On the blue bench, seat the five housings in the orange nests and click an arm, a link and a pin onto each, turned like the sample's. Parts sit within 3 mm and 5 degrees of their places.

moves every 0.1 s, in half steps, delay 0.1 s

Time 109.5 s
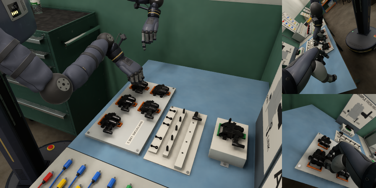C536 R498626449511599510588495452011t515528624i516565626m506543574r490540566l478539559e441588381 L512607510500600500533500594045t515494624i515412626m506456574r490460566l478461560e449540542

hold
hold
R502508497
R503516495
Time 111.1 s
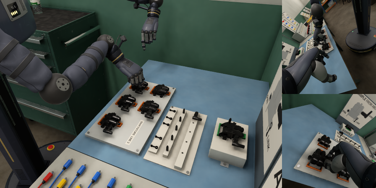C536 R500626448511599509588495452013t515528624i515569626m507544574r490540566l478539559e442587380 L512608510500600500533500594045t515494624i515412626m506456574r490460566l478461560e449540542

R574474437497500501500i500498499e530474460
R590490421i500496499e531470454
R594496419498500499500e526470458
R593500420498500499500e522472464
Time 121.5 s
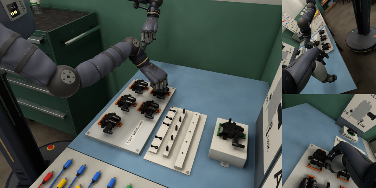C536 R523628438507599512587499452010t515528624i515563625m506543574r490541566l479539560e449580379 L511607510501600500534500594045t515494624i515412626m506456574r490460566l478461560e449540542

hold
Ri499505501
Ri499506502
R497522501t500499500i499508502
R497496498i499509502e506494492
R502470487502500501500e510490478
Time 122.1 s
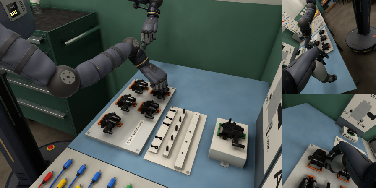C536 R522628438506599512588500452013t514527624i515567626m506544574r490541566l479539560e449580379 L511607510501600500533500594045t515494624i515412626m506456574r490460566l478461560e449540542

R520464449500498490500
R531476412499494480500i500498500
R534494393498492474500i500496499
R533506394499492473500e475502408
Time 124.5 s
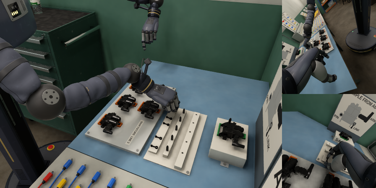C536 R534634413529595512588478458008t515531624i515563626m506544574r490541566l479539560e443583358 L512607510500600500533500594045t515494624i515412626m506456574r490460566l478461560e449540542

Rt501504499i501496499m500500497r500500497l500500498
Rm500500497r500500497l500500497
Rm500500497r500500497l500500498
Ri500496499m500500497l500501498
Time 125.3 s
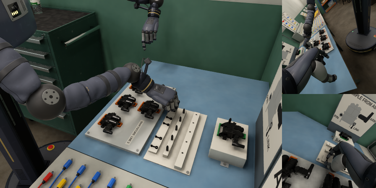C536 R534632413529595512588479457006t515532624i515562625m507544569r490541561l478540555e443582358 L512607510500600500533500594045t515494624i515412626m506456574r490460566l478461560e449540542

R490438515e511486491
R473444540499500497500e508494506
R457464563498500496500e504506527
R448484581498500496500e497516544
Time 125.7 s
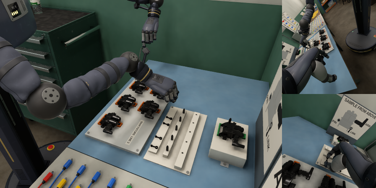C536 R530622418530595512588477458006t515532624i515562625m507544569r490541561l478540555e445581359 L512607510500600500533500594045t515494624i515412626m506456574r490460566l478461560e449540542

R445496584498500496500e494518552
R445512581498502496500e490522558
R451522573498502496500e488520557
R466538550498500496500
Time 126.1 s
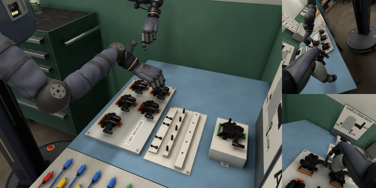C536 R519622435533594510587474457006t515532624i515562625m507544569r490541561l478540555e443586371 L512607510500600500533500594045t515494624i515412626m506456574r490460566l478461560e449540542

R483544525
R494532508
hold
Rt499503499
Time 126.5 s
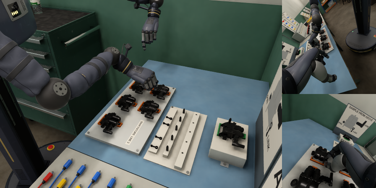C536 R515629441534593509586472458006t515532624i515562625m507544569r490541561l478540555e441588374 L512607510500600500533500594045t515494624i515412626m506456574r490460566l478461560e449540542

hold
hold
R499502497
R501504496
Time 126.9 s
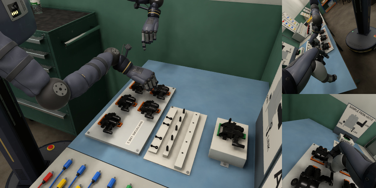C536 R515629441534593509586472458006t515532624i515562625m507544569r490541561l478540555e441588374 L512607510500600500533500594045t515494624i515412626m506456574r490460566l478461560e449540542

R499504497
R500504500
R500506500
R500506500
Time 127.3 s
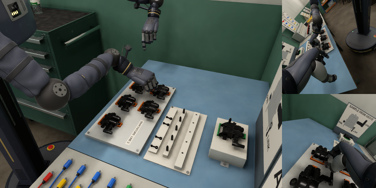C536 R515630440534593509586472458006t515532624i515562625m507544569r490541561l478540555e440588374 L512607510500600500533500594045t515494624i515412626m506456574r490460566l478461560e449540542

R500508500
R500508500
hold
hold
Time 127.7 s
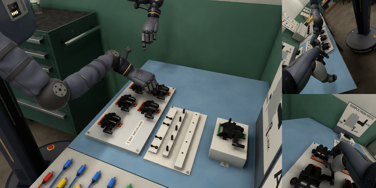C536 R515632440535593509586472458006t515532624i515562625m507544569r490541561l478540555e440588374 L512607510500600500533500594045t515494624i515412626m506456574r490460566l478461560e449540542

R501504498505498511500
R502506497508498520500
R501510498508500517500
R501514498505502511500
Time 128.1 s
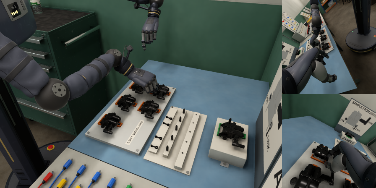C536 R516632440526596513589482457006t514532624i515562625m507544569r490541561l478540555e441587373 L511607510500600500533500594045t515494624i515412626m506456574r490460566l478461560e449540542

R498520499
R498524499501500506500
R498526499500500507500
R498530499500500507500
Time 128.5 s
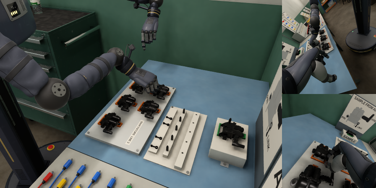C536 R516632440525596515589484457006t514532624i516562625m507544569r490541561l478540555e441587374 L511607510501600500533500594045t515494624i515412626m506456574r490460566l478461560e449540542

R498530499500500507500
hold
hold
hold
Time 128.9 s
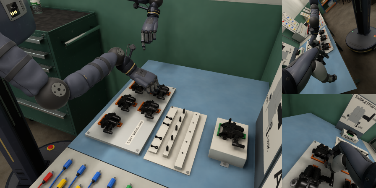C536 R516632440524596515589484457006t514531624i516562625m507544569r490541561l478540555e441587374 L511607510501600500534500594045t515494624i515412626m506456574r490460566l478461560e449540542

R497514501t500502500i500498500e503498495
R497500501t499500500i500499500
R498496499t500498500i500501500
R498494499t500498500i500501500
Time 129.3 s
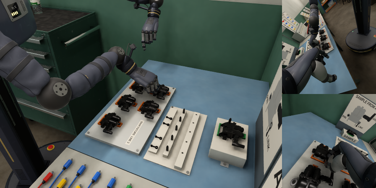C536 R516631440522596514589486457008t514530624i516563625m507544569r490541561l478540555e442587373 L512608510500600500533500594045t515494624i515412626m506456574r490460566l478461560e449540542

hold
Ri500501500
Rt501498500i500502500m500500502r500500502l500500501
Rm500499503l500500502
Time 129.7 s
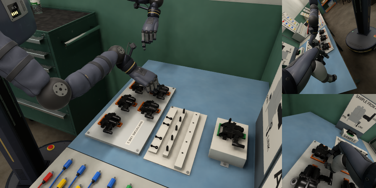C536 R515631440522597515589487457010t514529624i516564625m507544569r490541561l478540555e442587373 L512607510500600500533500594045t515494624i515412626m506456574r490460566l478461560e449540542

R501496498i500502500m500499503
R505468482t500499500m500500502r500500502l500500502
R512444457499504497500i499501500m500500502
R525454418499508494500r500500502
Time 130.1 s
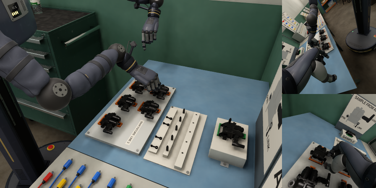C536 R517625436523596514588486456012t515528624i516566625m507543572r490541564l478540558e443586369 L512607510500600500533500594045t515494624i515412626m506456574r490460566l478461560e449540542

R535482384497512493500m500500502r500499501l500499501e497486423
R541500366496514495500r500499501e491484417
R540506370496512495500r500499501e486484425
R529522397496510495500l501500501e482492444
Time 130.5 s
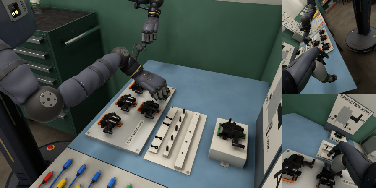C536 R526624407528595509583481448012t515527624i515567625m507543574r490540566l478539559e441583353 L512607510500600500533500594045t515494624i515412626m506456574r490460566l478461560e449540542

R521534427498508496500
R511526462499504497500
hold
R500502500
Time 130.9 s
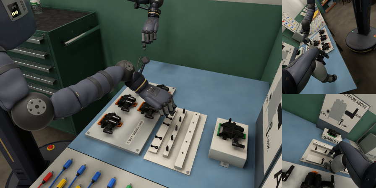C536 R528628400530595508581479446012t515527624i515567625m507543574r490540566l479540560e439583349 L512607510500600500533500594045t515494624i515412626m506456574r490460566l478461560e449540542

hold
R499502502
R503510507
R505518511
R505520511
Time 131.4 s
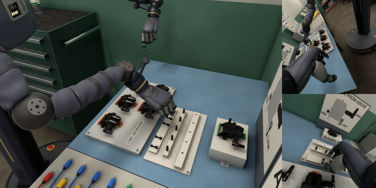C536 R529630401530595508581479446012t515527624i515567625m507543574r490540566l479540560e439583350 L512607510500600500533500594045t515494624i515412626m506456574r490460566l478461560e449540542

R504520508
R503516502
R502512501500502500500
R500508500
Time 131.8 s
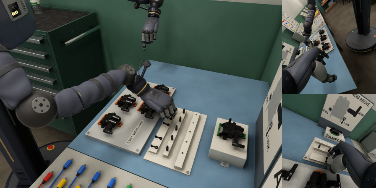C536 R529633402530595508581479446012t515527624i515567625m507543574r490540566l479540560e439584353 L512607510500600500533500594045t515494624i515412626m506456574r490460566l478461560e449540542

hold
hold
Rt500503500i500497500
Ri500496500
Rt500504500i500496500
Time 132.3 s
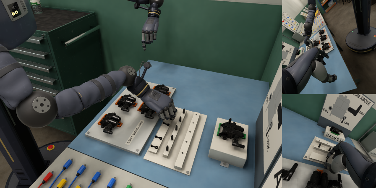C536 R529634402530595508581479445010t515529624i515565625m507543574r490540566l479540560e439584353 L512607510500600500533500594045t515494624i515412626m506456574r490460566l478461560e449540542

Rt500503500i500496500
Rt500499500i500499500
Rt501503499i501496499m500501498r500500498l500500499
Ri501496499m500500497r500500497l500500497
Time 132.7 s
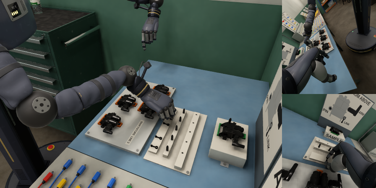C536 R529634402530595508581479445007t515530624i515562625m507543574r490540566l479540560e439584353 L512607510500600500533500594045t515494624i515412626m506456574r490460566l478461560e449540542

Rm500500497
Rt500503500m500500497r500500497l500500498
Rm500500497r500501498l500500498
hold
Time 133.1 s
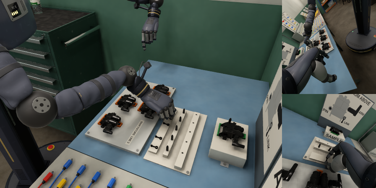C536 R529634402530595508581479445006t516531624i516561625m507544569r491541562l479540556e439584353 L512607510500600500533500594045t515494624i515412626m506456574r490460566l478461560e449540542

Ri500496499r499501499
R500492500
R499480502
R494454508
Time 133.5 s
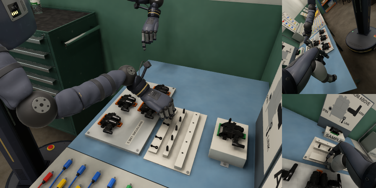C536 R529631402530595508581479445006t516531624i515561625m507543569r490541561l478540555e439584352 L512607510500600500533500594045t515494624i515412626m506456574r490460566l478461560e449540542

R485434519500498500500e510486490
R465444544499494497500e507494500
R447466568498494496500e499508519
R437486583498494499500e494520534
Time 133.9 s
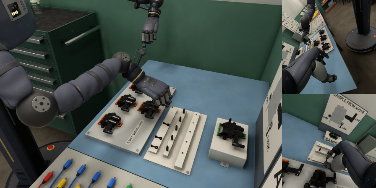C536 R523621410531595508582477447006t516531624i515561625m507543569r490541561l478540555e440583353 L512607510500600500533500594045t515494624i515412626m506456574r490460566l478461560e449540542

R433496588498492499500t500504499e494522542
R434502586498492499500e491522545
R435500584498492496500e491520549
R433500585498492496500e488518553
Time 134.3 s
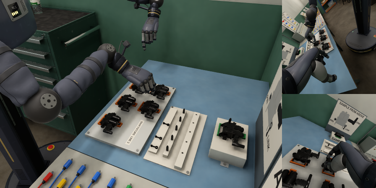C536 R507621431533594509585475453006t516531624i515561625m507543569r490541561l478540555e438588362 L512607510500600500533500594045t515494624i515412626m506456574r490460566l478461560e449540542

R433504585499492497500e489518555
R435508584499492497500e488518557
R440520578498492499500e483518556
R457536556e481514543
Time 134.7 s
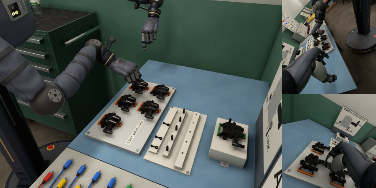C536 R495623447534594509587473458006t516531624i515561625m507543569r490541561l478540555e435592374 L512607510500600500533500594045t515494624i515412626m506456574r490460566l478461560e449540542

R475546529500498500500e483510522
R490534510
hold
hold
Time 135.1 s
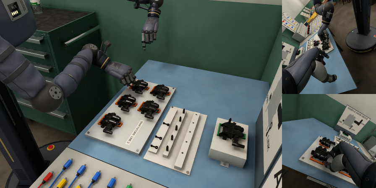C536 R492629451534594510587473459006t516531624i515561625m507543569r490541561l478540555e433593378 L512607510500600500533500594045t515494624i515412626m506456574r490460566l478461560e449540542

hold
R501504498
R501508498502500501500
R499510497
R501508498t499504499
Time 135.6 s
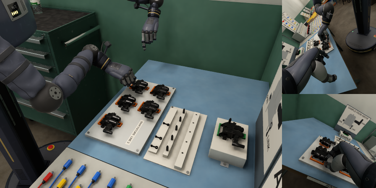C536 R492630450533594510587474458006t516531624i515561625m507543569r490541561l478540555e433593377 L512607510500600500533500594045t515494624i515412626m506456574r490460566l478461560e449540542

R500508500
R500506500
Rt500502500
R498504499t501501500i500498500
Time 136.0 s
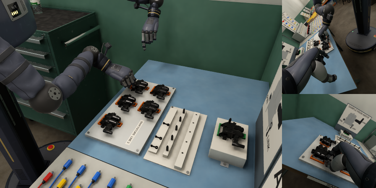C536 R492631450533594510587474458001t515535623i516558625m507543569r490541561l478540555e432594377 L512607510500600500533500594045t515494624i515412626m506456574r490460566l478461560e449540542

hold
Rt500498501i500502501m499500502r500500502l501500502
Rm499500503l500500502
R500500500500500500500i500503501r500500502
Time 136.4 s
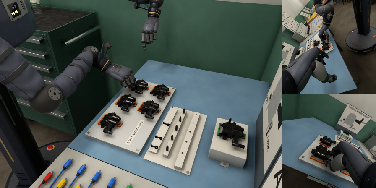C536 R492631450534594510587473458001t515535624i516559625m506543570r490541563l479540557e432594377 L512607510500600500533500594045t515494624i515412626m506456574r490460566l478461560e449540542

Rm500500502r500500502l500500502
Ri499502500m500500502r500500502
Rt500498500i499500500m500500502r500500502
Rm500500502l501500501
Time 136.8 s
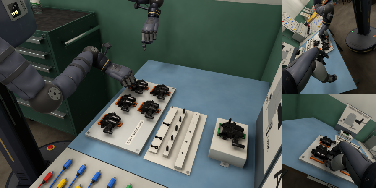C536 R492631450534594511587473458003t515534624i515561626m506543574r490541565l478539559e432594377 L512607510500600500533500594045t515494624i515412626m506456574r490460566l478461560e449540542

Rt500492501i500505500r500499501
R500502500t500490500i500506499
R500502500499500502500t500489500
R500500500t500495500
R500492500t500501500
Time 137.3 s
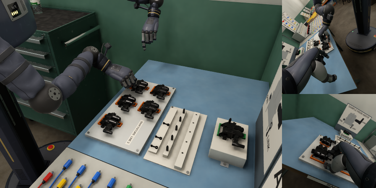C536 R492632450533594510587474459016t515524624i516567625m506543574r490540566l479539559e432594377 L512607510500600500533500594045t515494624i515412626m506456574r490460566l478461560e449540542

R498486496
R497480493
R495476489t500501500
R495476487
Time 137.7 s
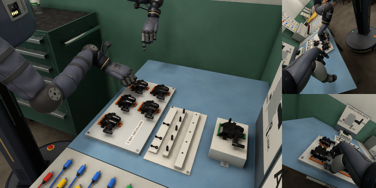C536 R491628449533594510587474459014t515526624i515567625m506543574r490540566l479539559e433593376 L512607510500600500533500594045t515494624i515412626m506456574r490460566l478461560e449540542

R497486491
hold
hold
R500470500 Lt500503500i500497500
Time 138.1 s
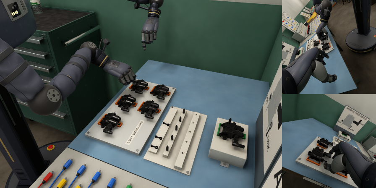C536 R491626448533594510587474459014t515527624i515567625m506543574r490540566l479539559e433593375 L512607510500600500533500594045t515494624i515412626m506456574r490460566l478461560e449540542

R498442496e518488495
R494432474 Lt500502500i500498500
R489440444 L499500494500498500500
R483462418 L494500474500488500500
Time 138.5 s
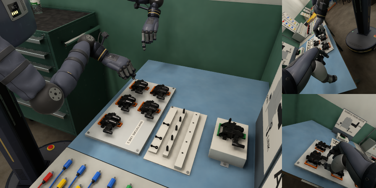C536 R490613442533594510587474459014t515527624i515567625m506543574r490540566l479539559e435591370 L512607510500600500533500594048t515497624i515410626m506456574r490460566l478461560e449540542

R480484404e481494407 L488498453500476500500
R476494399e476488399 L486500442500460500500
R478494401e469484399 L488500436500450500500
R478496401e464478400 L489502434500446500500
